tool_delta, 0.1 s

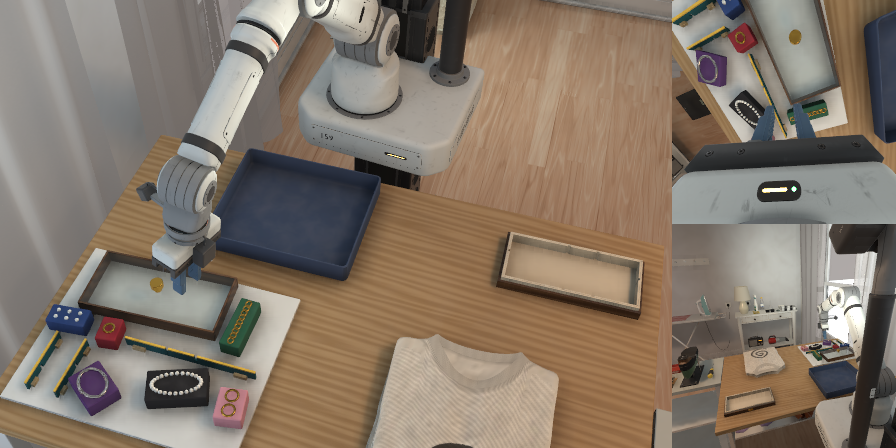R -243 1081 830, -13 99 -1, 55 8 83, 27. Base. Camera 1248, 0 75 66, 100 0 0

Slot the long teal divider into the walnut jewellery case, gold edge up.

R470476534499518479500 B500500500
